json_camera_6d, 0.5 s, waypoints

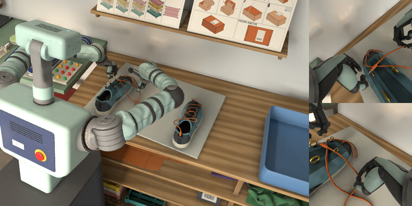R -83 -61 1598, -44 76 48, 33 -36 87, 0, tips 15 31 91, 16 43 92, 5 37 56. L -218 -135 1625, 8 87 49, -42 48 -77, 6, tips 15 -26 91, 15 -53 92, 5 -36 63. Base. Camera 1123, 5 -72 -70
{"right": {"position": [-0.083, -0.061, 1.598], "rotation": [-0.835, -0.542, 0.097, 0.335, -0.359, 0.871], "gripper": 0.000, "thumb": [0.015, 0.031, 0.091], "index": [0.016, 0.043, 0.092], "middle": [0.005, 0.037, 0.056]}, "left": {"position": [-0.218, -0.135, 1.625], "rotation": [0.902, 0.144, -0.407, -0.424, 0.479, -0.769], "gripper": 0.006, "thumb": [0.015, -0.026, 0.091], "index": [0.015, -0.053, 0.092], "middle": [0.005, -0.036, 0.063]}, "base": [0.000, 0.000, 0.000]}

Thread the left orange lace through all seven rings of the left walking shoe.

{"right": {"position": [-0.083, -0.061, 1.598], "rotation": [-0.835, -0.542, 0.097, 0.335, -0.359, 0.871], "gripper": 0.000, "thumb": [0.015, 0.035, 0.089], "index": [0.016, 0.039, 0.090], "middle": [0.005, 0.037, 0.056]}, "left": {"position": [-0.216, -0.131, 1.624], "rotation": [0.897, 0.027, -0.441, -0.401, 0.470, -0.787], "gripper": 0.005, "thumb": [0.014, -0.026, 0.090], "index": [0.014, -0.052, 0.092], "middle": [0.005, -0.036, 0.063]}, "base": [0.000, 0.000, 0.000]}
